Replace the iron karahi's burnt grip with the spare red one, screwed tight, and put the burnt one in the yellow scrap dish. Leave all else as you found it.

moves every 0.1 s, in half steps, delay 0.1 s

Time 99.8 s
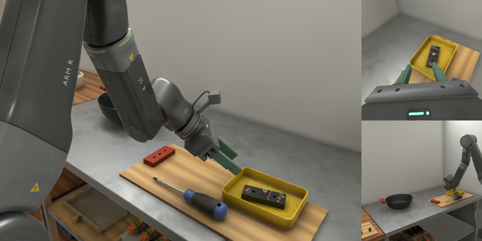C524 R531594396575566503503500400055e470476357

R397500570497438507500
R397498568497440507500
R394498566499440508500
R392498567499440508500
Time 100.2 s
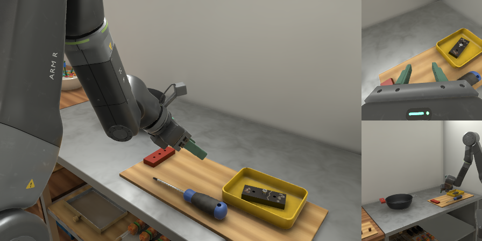C524 R509594411564569533546499411055e463473353

R395500562497442507500
R412498551497452505500
R434498537496464503500
R461498521498478502500
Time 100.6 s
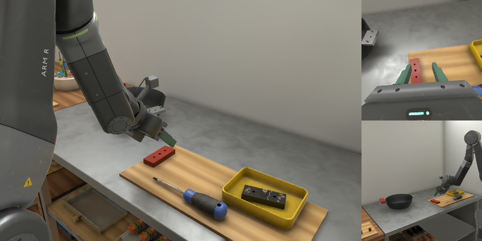C524 R489594423546572552575500434055e459471350

R481498510500488502500
R494498503500496502500
hold
hold
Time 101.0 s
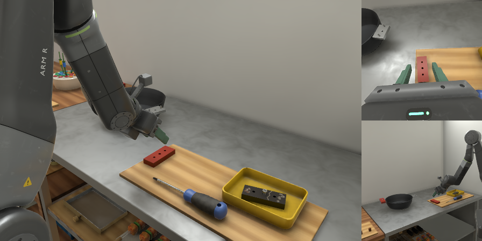C524 R485594425541573555580500440055e459471350

hold
hold
hold
R502500498
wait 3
R505514503
R507530507
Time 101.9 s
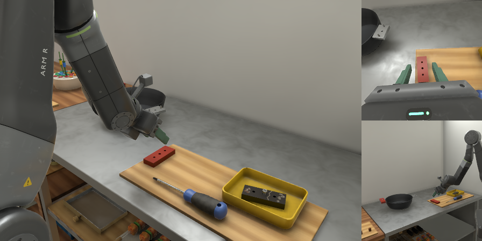C524 R485594425541573555580500440055e459471350

R510542510
R510544510
R507542507
R505534505
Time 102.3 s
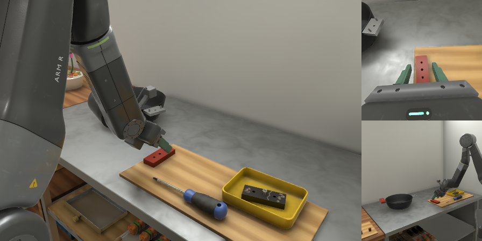C524 R487603428541573555580500440055e463476358

R502526502
R502518500
hold
hold
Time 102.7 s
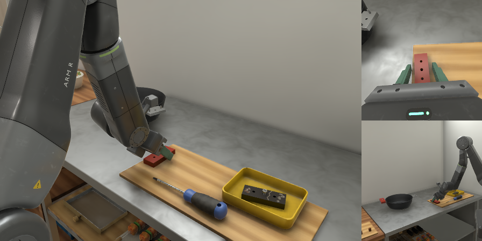C524 R488608428541573555580500440055e466480364

hold
R500500498500500500460
R500500500500500500460
R500498500500500500460
hold
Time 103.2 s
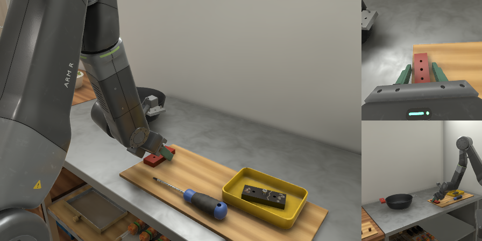C524 R488609428541573555580500440055e467480364

R500498498500500500460
R500500498500500500490
R500500498500500500490
R500498498500500500490
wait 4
R498482502502500500500
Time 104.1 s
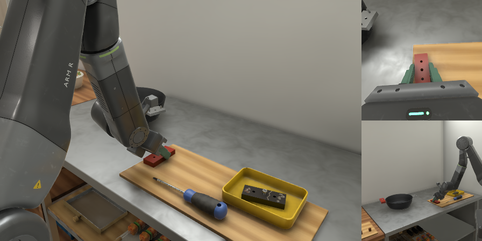C524 R488608429541573554580500440037e466480364

R496464511502502498500
R489448526504506497500
R480438546507510495500
R472432560509514494500
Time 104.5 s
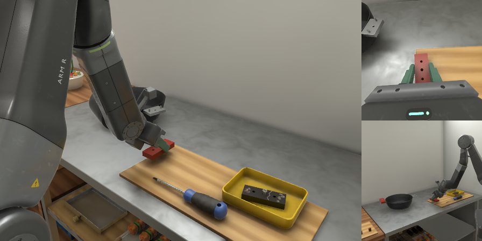C524 R487604430542573554579500439037e462477361

R468432567509516494500
R464432570507518495500
R462438570504520497500
R456458571498518502500
